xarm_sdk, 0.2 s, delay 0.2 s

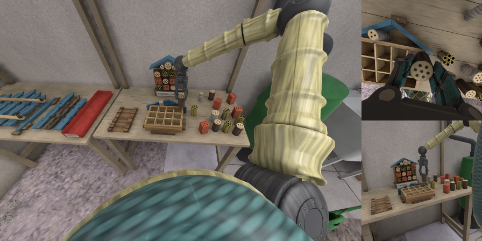R 737 -341 193, 0 -1 -100, -58 -82 1, 50. Head -26 49. Camera 120 -35 735, 58 -29 -76, -44 -90 0
arm.set_servo_cartesian([737.0, -341.1, 193.0, 179.7, -0.1, -35.3])
arm.set_gripper_position(379)
head.move(-26.1, 49.5)

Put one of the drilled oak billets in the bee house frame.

arm.set_servo_cartesian([742.8, -235.6, 189.8, 179.9, 0.0, -31.6])
arm.set_gripper_position(305)
head.move(-26.0, 49.5)
